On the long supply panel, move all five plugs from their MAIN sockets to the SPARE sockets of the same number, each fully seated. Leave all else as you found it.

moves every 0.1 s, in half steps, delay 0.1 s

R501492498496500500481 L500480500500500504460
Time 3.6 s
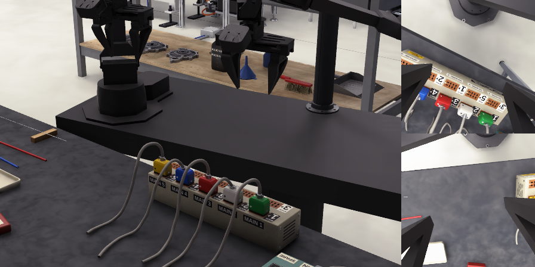C524 R457607593500600501588501452066 L526615559502600500588498452066

R507498492495502502500 L502476497500500509460
R516512484494504503500 L502468492499502511460
R535532467490506506500 L504474481498504515473
R557554452487508507500 L505482466497506521500
R572570441483512509500 L505506446495508525500
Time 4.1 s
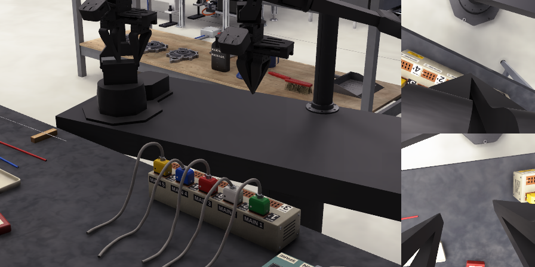C524 R461611588497600497586501449047 L526616558499600500586500450000

R582578436483514511500 L503534424493512528500
R585578430481514510500 L501554411494514531500
R588574425478512511500 L502562405495516534500
R588570425477512508500 L503562408495514534500
R586566424477512508500 L503560412495514534500
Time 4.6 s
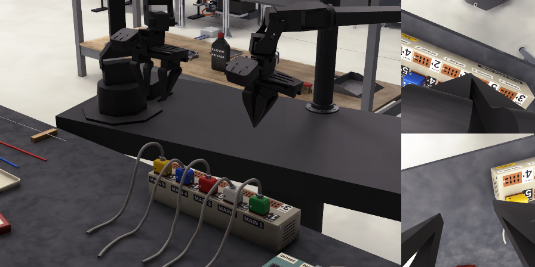C524 R477628575489598487579501439047 L526632542484599498579512440000

R576556433480510507500 L502548426495512529500
R561542445483508506500 L500530443495510525500
R541522459 L498506462496506519500
L496486482
hold
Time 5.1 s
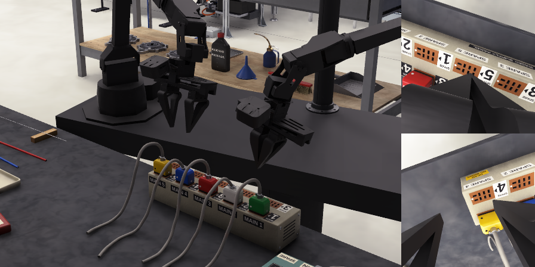C524 R487638566483597480576500435047 L526644531473596497574519435000

L497468498499500511500
hold
R506486490
R504494481 L490474492498500508500
R499506469496496500500 L480488487500502504500
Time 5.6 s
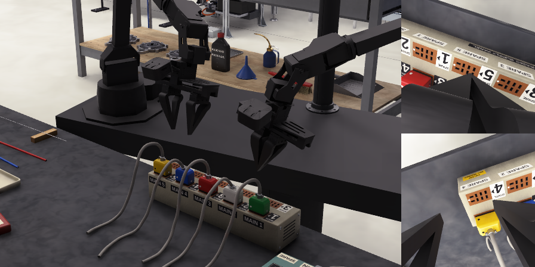C524 R488639566483596480576500435047 L526645531472596497573519435000

R491520451496492503500 L470502476498502503500
R482534433499488506500 L462516465
R478536428 L468524466499498502500
R478530437497494501500 L478526474
R484516455497498498500 L486520483
